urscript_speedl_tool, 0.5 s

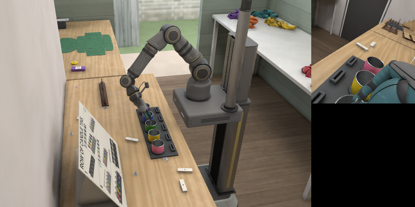R -16 890 1283, 43 90 5, 22 -5 -97, 0, tips 13 30 105, 14 43 105, 5 37 60. Base. Camera 971, 1 53 85, 100 -1 0

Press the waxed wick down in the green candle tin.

speedl(in_tool([0.000, 0.000, 0.000, 0.00, 0.00, 0.00]), a=5)
rq_move(231)
set_thumb([0.000, -0.009, -0.001])
set_index([-0.002, 0.015, -0.001])
set_middle([0.000, 0.000, 0.003])
set_base([0.000, 0.000, 0.000])
